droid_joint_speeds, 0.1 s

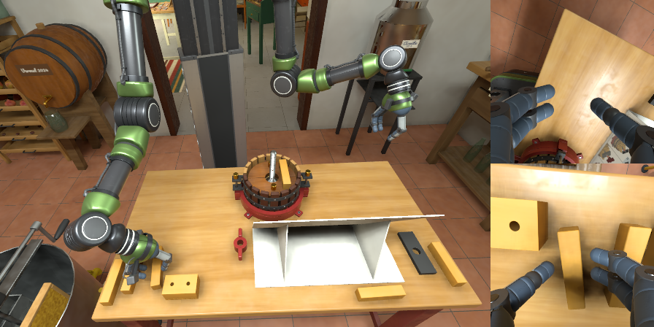R joints 21 20 63 39 -95 73, 549 -330 52, -1 1 -100, -9 -100 -1, 40, tips 0 -29 146, 12 28 147, -12 28 147. L joints 50 -1 117 27 -85 140, 382 499 214, 0 0 -100, 100 8 0, 40, tips 0 29 146, 12 -27 147, -12 -28 147. Torso joints 716. Base. Camera 916 -142 730, -71 18 -68, 28 96 -3

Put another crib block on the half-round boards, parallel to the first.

[0.00, 0.05, -0.24, 0.00, 0.15, -0.11, 0.76, 0.000, 0.025, 0.000, 0.000, -0.030, 0.000, 0.000, -0.026, 0.000, 0.00, 0.00, 0.00, 0.00, 0.00, 0.00, 0.68, 0.000, 0.000, 0.000, 0.000, 0.000, 0.000, 0.000, 0.000, 0.000, 0.000, 0.000, 0.000, 0.00]
